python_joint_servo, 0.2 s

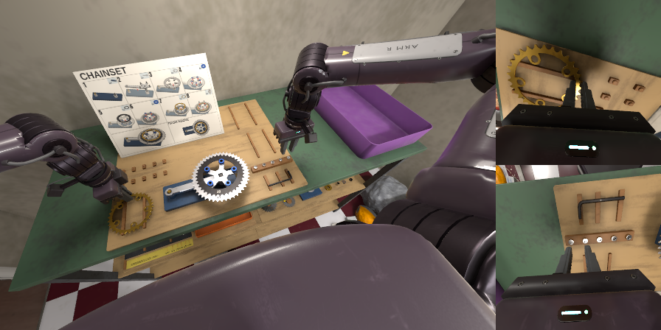R joints 130 55 -134 115 -72 15 -36, 434 -281 935, 0 0 -100, 0 100 0, 23. L joints 115 51 -129 105 -68 10 61, 468 280 875, 0 0 -100, 98 19 0, 9. Torso joints 688. Base. Camera 123 -24 1388, 53 -19 -83, -33 -94 0
right.servo_j([2.272, 0.964, -2.341, 2.014, -1.259, 0.265, -0.628])
right.gripper.move(0.023)
left.servo_j([2.004, 0.896, -2.246, 1.831, -1.191, 0.172, 1.070])
left.gripper.move(0.009)
torso.move(0.688)
base.move(0.000, 0.000, 0.000)

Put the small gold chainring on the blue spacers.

right.servo_j([2.272, 0.966, -2.341, 2.015, -1.259, 0.264, -0.629])
left.servo_j([2.049, 0.893, -2.216, 1.850, -1.243, 0.208, 1.068])
left.gripper.move(0.000)
